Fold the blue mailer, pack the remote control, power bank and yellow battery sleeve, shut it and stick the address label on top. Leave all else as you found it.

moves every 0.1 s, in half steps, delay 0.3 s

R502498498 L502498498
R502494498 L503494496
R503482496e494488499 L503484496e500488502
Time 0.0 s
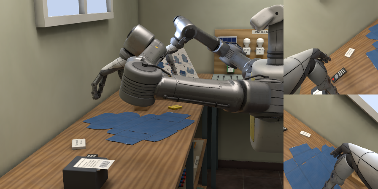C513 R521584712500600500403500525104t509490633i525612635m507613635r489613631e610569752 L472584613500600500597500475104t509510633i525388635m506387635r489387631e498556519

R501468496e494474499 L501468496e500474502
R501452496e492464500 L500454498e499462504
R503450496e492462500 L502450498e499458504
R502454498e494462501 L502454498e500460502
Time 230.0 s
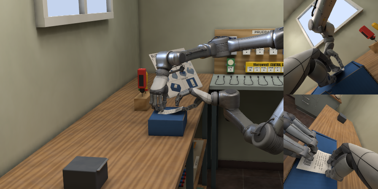C513 R521624723508599514450516415019t516533634i525568635m506569635r489569632e601561785 L542621716423562514561578488019t515468634i525432635m506433635r489432631e619633624

L534544492501500496500
R502508500 L524548494499500494500
R511508498 L509546498
R527508495 L494540501e498498498
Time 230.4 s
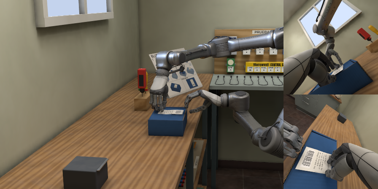C513 R521624724508599514450516415020t516533634i525569635m506569635r489569632e601561784 L553625714423562514561578489018t516466634i525432635m506433635r489432631e625636621

R542510492m500503501 L487528502e490496498
R551510492i502507502 L492512500
R551510492i502505502e515498525
R553512492i502503502m501500500e514498523
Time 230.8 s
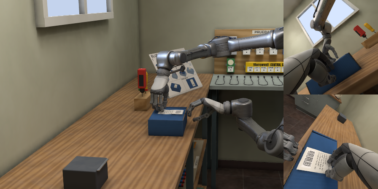C513 R521624723508599514450516415021t516533634i524570636m506569636r489569632e602561786 L556633713425564514563577488018t516466634i525432635m506433635r489432631e628638620

R553514492i502502501m500497499e514504521
R552516494i502502500
R550514494i502501500
R550512494
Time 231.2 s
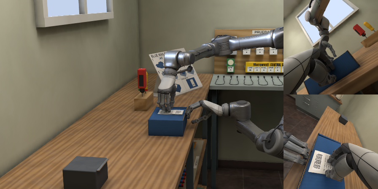C513 R531623721507599514450515415023t516533634i525573637m507572637r489569632e605560792 L554636714425564514563577488018t516466634i525432635m506433635r489432631e628637619

R540510494
R523510496i501502500
hold
R506508501
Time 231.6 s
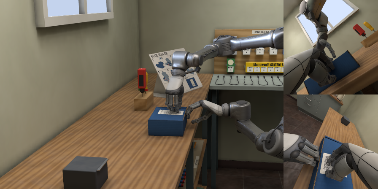C513 R540624720508599514450516415021t516533634i526570636m506569636r489569632e608561797 L554636714425564514563577488018t516466634i525432635m506433635r489432631e628637619

Ri500503501
R507496504 L513496496
R507478504 L532488492
R510460512t499497500i500505500m500503500r500504500 L541476479t499503500i500497500m500497500r500496500
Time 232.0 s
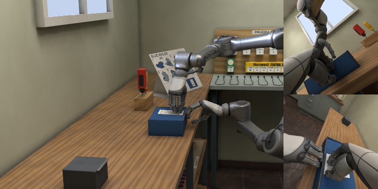C513 R542625719508599514450516415020t516533634i526569635m506569635r489569632e609562798 L554636714425564514563577488018t516466634i525432635m506433635r489432631e628637619

R517446530t499493500i500505500m500507500r500507500 L536464460t499507500i500493500m500493500r500493500
R527446550t498490500i499507500m500510500r500510500 L524458440t498510500i500490500m500490500r500490500e508496451
R532446565t498489500i500508500m500511500r500511500 L512452427t498511500i500489500m500489500r500489500e502490439
R533446572t498489500i500509500m500511500r500511500 L508448420t498511500i500489500m500489500r500489500e501488435
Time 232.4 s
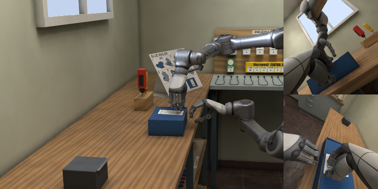C513 R543622720509599514450517415021t516533634i525572636m506569636r489569632e610559799 L558635713425564514563576488018t516466634i525432635m506432635r489432631e631639618

R534446574i500507499 L506446418t499509500i500491500m500491500r500491500e503486433
R535446572 L506446418i500495500r500495500e503484433
R535446572 L506446416e503480433
R528458556 L505458434e502484449
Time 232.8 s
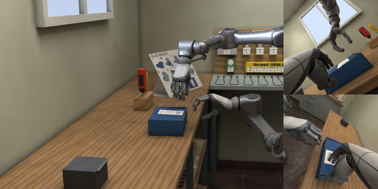C513 R548610733508599514450517415046t513520635i525582636m506582636r489583632e618552809 L562624698425565514563576488044t514479635i525419636m507419635r489418631e632637606

R515478529 L503478466e499490475
R505494507
hold
hold
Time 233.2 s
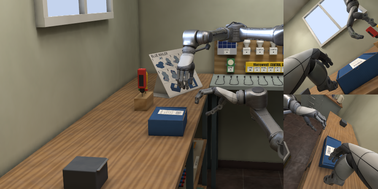C513 R555600747508599514450516415054t513516635i525586635m506586636r489586632e628545819 L563614683425564514563577488054t513484634i525414635m507414635r489413631e633634593

hold
hold
R505496497
L502498498
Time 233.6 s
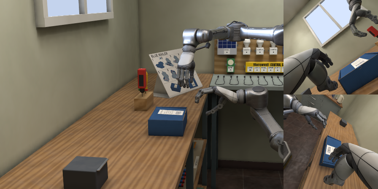C513 R555600748509599514450517415054t513516635i525586635m506586636r489586632e629544819 L563613682425564514563577488054t513484634i525414635m507414635r489413631e633633592

R502498498
hold
hold
hold
